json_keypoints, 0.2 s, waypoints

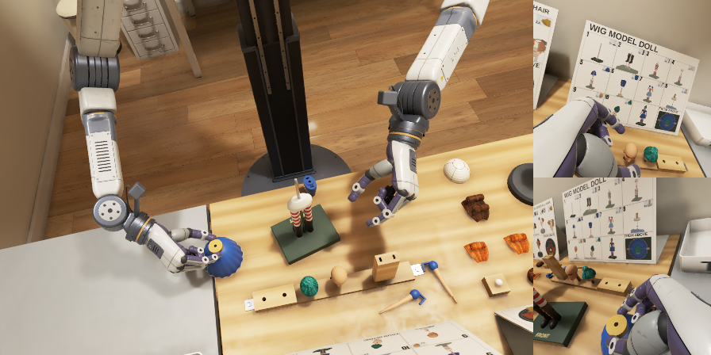R 461 -231 74, -13 80 -59, 99 16 0, 16, tips 15 24 124, 15 67 126, 6 44 74, -10 40 65, -21 39 59. L 504 83 182, 21 -79 -57, -97 -26 0, 29, tips 15 -16 124, 15 -77 126, 7 -43 74, -10 -40 66, -22 -39 59. Base. Camera 855 -56 861, -57 -3 -82, 16 97 -15
{"right": {"points": [477.3, -327.1, 144.2, 443.6, -234.2, 73.8, 478.8, -228.3, 73.8], "thumb": [15.1, 24.4, 124.2], "index": [15.5, 66.6, 125.5], "middle": [6.2, 43.6, 73.8], "ring": [-9.8, 40.0, 65.3], "little": [-21.4, 39.1, 59.3]}, "left": {"points": [478.8, 177.9, 250.7, 481.1, 76.5, 182.2, 527.9, 89.1, 182.2], "thumb": [15.1, -16.5, 124.5], "index": [15.4, -76.7, 125.6], "middle": [6.6, -43.3, 73.8], "ring": [-9.8, -40.1, 65.7], "little": [-21.6, -39.4, 59.1]}, "base": [0.0, 0.0, 0.000]}

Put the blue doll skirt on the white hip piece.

{"right": {"points": [477.3, -327.1, 144.6, 451.2, -232.9, 74.3, 471.1, -229.6, 74.2], "thumb": [16.0, 36.1, 121.4], "index": [16.7, 55.5, 122.8], "middle": [6.2, 43.5, 71.4], "ring": [-9.8, 40.0, 62.9], "little": [-20.8, 39.1, 56.8]}, "left": {"points": [479.0, 178.1, 250.5, 481.3, 76.6, 182.1, 528.1, 89.3, 182.0], "thumb": [15.0, -16.6, 124.5], "index": [15.4, -77.4, 125.5], "middle": [6.6, -43.2, 73.8], "ring": [-9.9, -40.7, 65.8], "little": [-21.4, -39.4, 59.2]}, "base": [0.0, 0.1, 0.000]}
